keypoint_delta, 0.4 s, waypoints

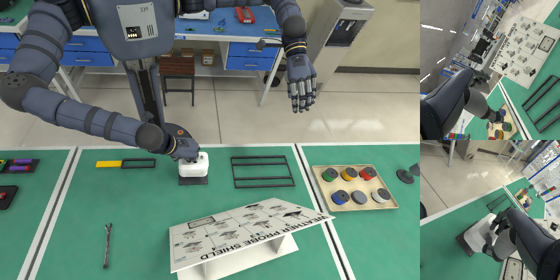R -40 619 371, 0 100 0, 90 0 43, 7, tips 18 31 106, 18 63 108, 6 43 74, -10 40 66, -22 39 60. L 302 416 477, 27 90 -33, 15 30 94, 92, tips 15 6 124, 21 -101 125, 4 -100 126, -12 -101 122, -27 -97 106. Camera 763, 6 80 59, 100 -8 0

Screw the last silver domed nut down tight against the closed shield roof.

R500508500505500502497500499t500502500i500498500m500500500r500500500l500500499 L500500500499499495500501504t500500500i500500500m500500500r500500500l499497499
